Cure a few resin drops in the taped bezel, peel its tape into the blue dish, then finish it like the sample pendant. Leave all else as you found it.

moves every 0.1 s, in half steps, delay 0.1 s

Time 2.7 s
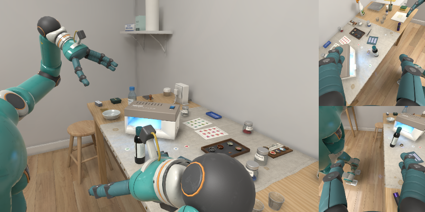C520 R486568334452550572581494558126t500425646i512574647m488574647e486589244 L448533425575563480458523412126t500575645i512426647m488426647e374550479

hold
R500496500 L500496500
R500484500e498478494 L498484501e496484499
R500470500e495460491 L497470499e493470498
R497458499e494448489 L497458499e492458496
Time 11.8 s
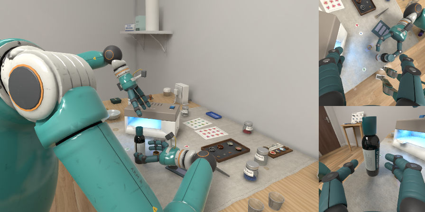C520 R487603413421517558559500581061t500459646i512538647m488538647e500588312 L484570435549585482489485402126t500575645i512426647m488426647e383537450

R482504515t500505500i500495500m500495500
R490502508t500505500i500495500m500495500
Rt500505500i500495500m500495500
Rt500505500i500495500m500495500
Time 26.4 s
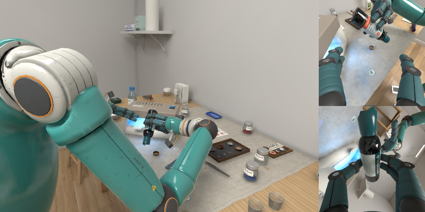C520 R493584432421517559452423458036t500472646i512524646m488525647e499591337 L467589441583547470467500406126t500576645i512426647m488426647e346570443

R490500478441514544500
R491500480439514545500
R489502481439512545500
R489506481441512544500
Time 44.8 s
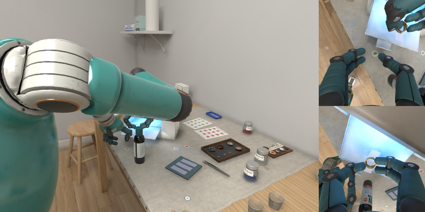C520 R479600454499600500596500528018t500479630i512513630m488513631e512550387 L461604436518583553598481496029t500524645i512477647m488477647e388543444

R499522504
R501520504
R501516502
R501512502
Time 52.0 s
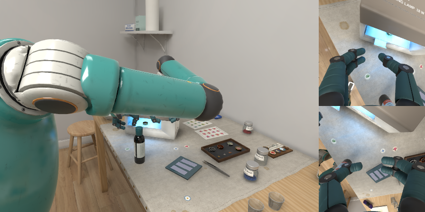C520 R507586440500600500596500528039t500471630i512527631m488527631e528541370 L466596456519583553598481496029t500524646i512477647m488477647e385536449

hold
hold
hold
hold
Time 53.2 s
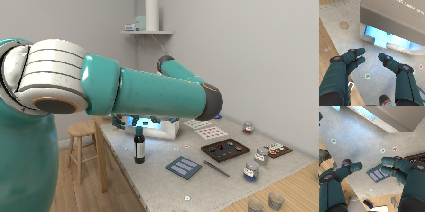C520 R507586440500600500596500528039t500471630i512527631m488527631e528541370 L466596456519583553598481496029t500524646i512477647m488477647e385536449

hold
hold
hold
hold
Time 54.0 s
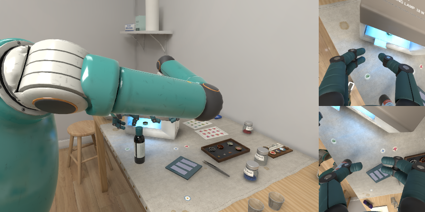C520 R507586440500600500596500528039t500471630i512527631m488527631e528541370 L466596456519583553598481496029t500524646i512477647m488477647e385536449

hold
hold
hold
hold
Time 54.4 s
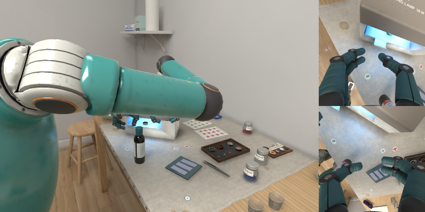C520 R507586440500600500596500528039t500471630i512527631m488527631e528541370 L466596456519583553598481496029t500524646i512477647m488477647e385536449

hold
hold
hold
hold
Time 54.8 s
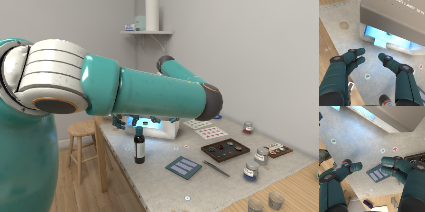C520 R507586440500600500596500528039t500471630i512527631m488527631e528541370 L466596456519583553598481496029t500524646i512477647m488477647e385536449

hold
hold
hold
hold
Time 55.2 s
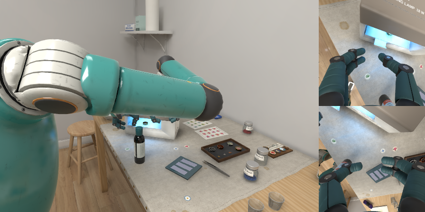C520 R507586440500600500596500528039t500471630i512527631m488527631e528541370 L466596456519583553598481496029t500524646i512477647m488477647e385536449

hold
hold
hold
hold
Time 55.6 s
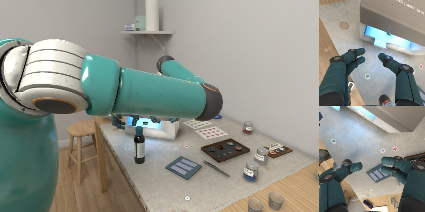C520 R507586440500600500596500528039t500471630i512527631m488527631e528541370 L466596456519583553598481496029t500524646i512477647m488477647e385536449

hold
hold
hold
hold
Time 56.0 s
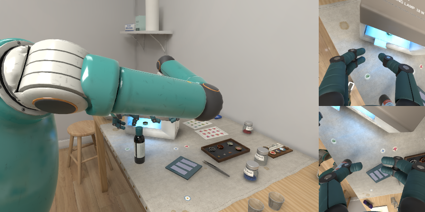C520 R507586440500600500596500528039t500471630i512527631m488527631e528541370 L466596456519583553598481496029t500524646i512477647m488477647e385536449

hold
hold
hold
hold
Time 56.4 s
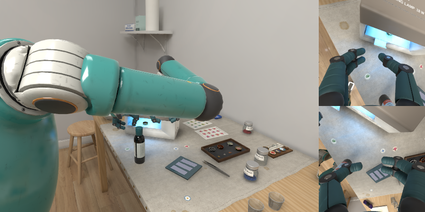C520 R507586440500600500596500528039t500471630i512527631m488527631e528541370 L466596456519583553598481496029t500524646i512477647m488477647e385536449

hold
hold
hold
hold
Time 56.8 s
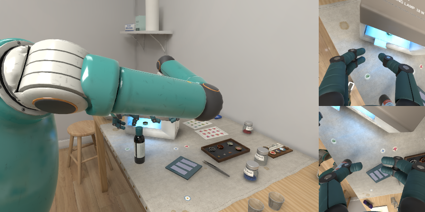C520 R507586440500600500596500528039t500471630i512527631m488527631e528541370 L466596456519583553598481496029t500524646i512477647m488477647e385536449

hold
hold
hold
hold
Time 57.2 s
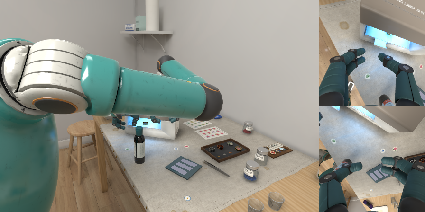C520 R507586440500600500596500528039t500471630i512527631m488527631e528541370 L466596456519583553598481496029t500524646i512477647m488477647e385536449

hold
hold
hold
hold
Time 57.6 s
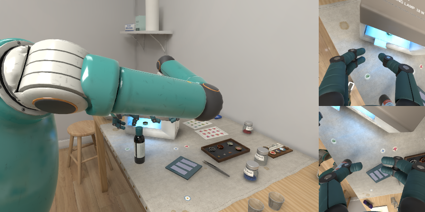C520 R507586440500600500596500528039t500471630i512527631m488527631e528541370 L466596456519583553598481496029t500524646i512477647m488477647e385536449

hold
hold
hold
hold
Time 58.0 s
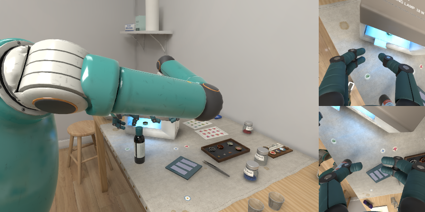C520 R507586440500600500596500528039t500471630i512527631m488527631e528541370 L466596456519583553598481496029t500524646i512477647m488477647e385536449

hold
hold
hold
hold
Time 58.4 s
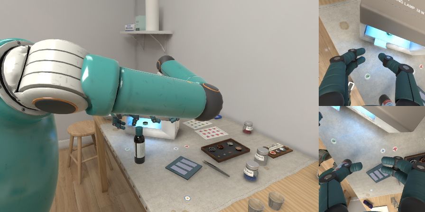C520 R507586440500600500596500528039t500471630i512527631m488527631e528541370 L466596456519583553598481496029t500524646i512477647m488477647e385536449

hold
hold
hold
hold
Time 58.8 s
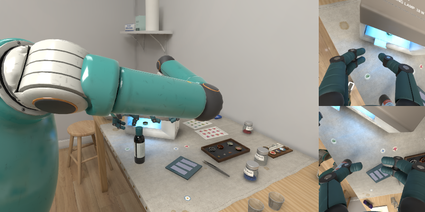C520 R507586440500600500596500528039t500471630i512527631m488527631e528541370 L466596456519583553598481496029t500524646i512477647m488477647e385536449

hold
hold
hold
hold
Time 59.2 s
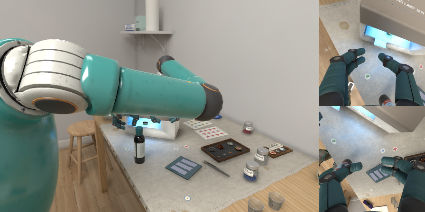C520 R507586440500600500596500528039t500471630i512527631m488527631e528541370 L466596456519583553598481496029t500524646i512477647m488477647e385536449

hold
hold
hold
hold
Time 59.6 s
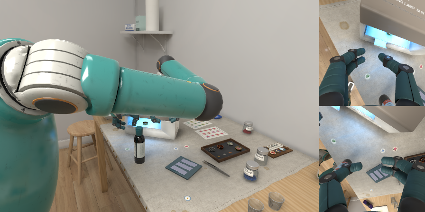C520 R507586440500600500596500528039t500471630i512527631m488527631e528541370 L466596456519583553598481496029t500524646i512477647m488477647e385536449

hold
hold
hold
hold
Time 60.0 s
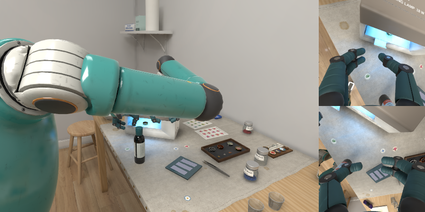C520 R507586440500600500596500528039t500471630i512527631m488527631e528541370 L466596456519583553598481496029t500524646i512477647m488477647e385536449

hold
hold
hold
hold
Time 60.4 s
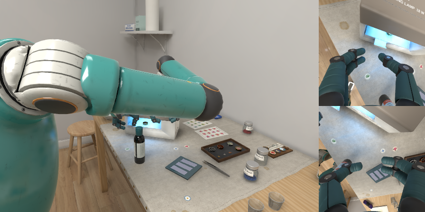C520 R507586440500600500596500528039t500471630i512527631m488527631e528541370 L466596456519583553598481496029t500524646i512477647m488477647e385536449

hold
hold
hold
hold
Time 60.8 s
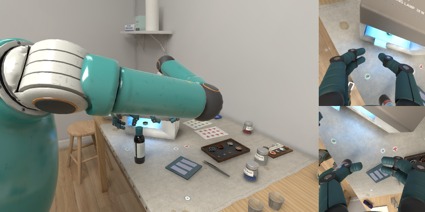C520 R507586440500600500596500528039t500471630i512527631m488527631e528541370 L466596456519583553598481496029t500524646i512477647m488477647e385536449

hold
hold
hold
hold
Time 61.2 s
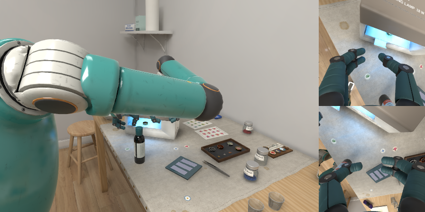C520 R507586440500600500596500528039t500471630i512527631m488527631e528541370 L466596456519583553598481496029t500524646i512477647m488477647e385536449

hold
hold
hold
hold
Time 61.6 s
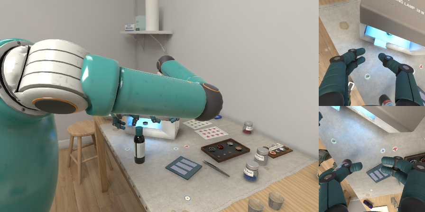C520 R507586440500600500596500528039t500471630i512527631m488527631e528541370 L466596456519583553598481496029t500524646i512477647m488477647e385536449

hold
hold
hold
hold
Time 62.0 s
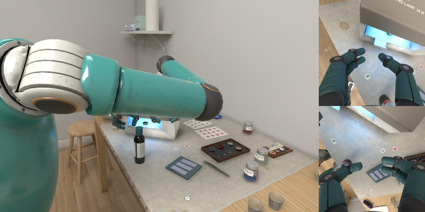C520 R507586440500600500596500528039t500471630i512527631m488527631e528541370 L466596456519583553598481496029t500524646i512477647m488477647e385536449

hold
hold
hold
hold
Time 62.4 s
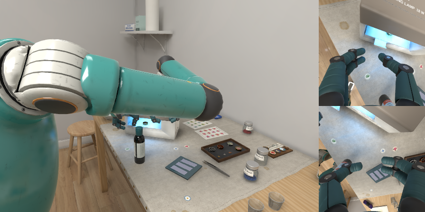C520 R507586440500600500596500528039t500471630i512527631m488527631e528541370 L466596456519583553598481496029t500524646i512477647m488477647e385536449

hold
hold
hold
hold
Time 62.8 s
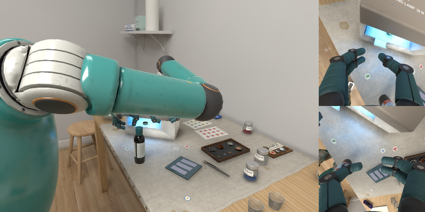C520 R507586440500600500596500528039t500471630i512527631m488527631e528541370 L466596456519583553598481496029t500524646i512477647m488477647e385536449

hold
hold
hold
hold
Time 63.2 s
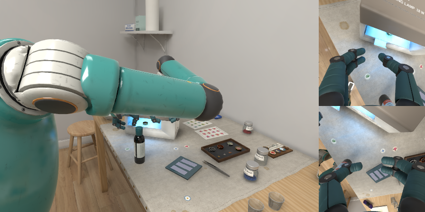C520 R507586440500600500596500528039t500471630i512527631m488527631e528541370 L466596456519583553598481496029t500524646i512477647m488477647e385536449

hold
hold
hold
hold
